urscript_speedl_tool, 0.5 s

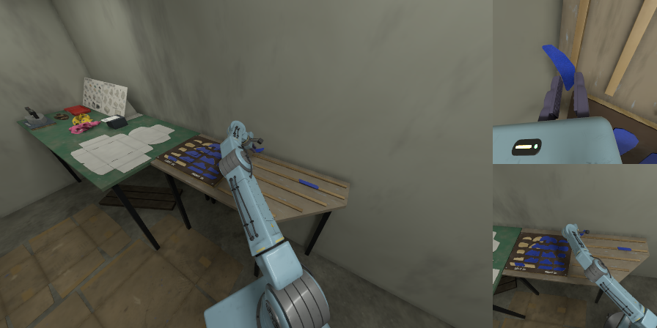R 47 549 837, 52 81 26, -12 37 -92, 19. Head -26 38. Camera 620, 0 62 79, 100 0 0

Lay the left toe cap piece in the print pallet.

speedl(in_tool([-0.040, -0.025, -0.058, -0.26, -0.44, 1.60]), a=5)
rq_move(198)
set_head([0.00, 0.00])
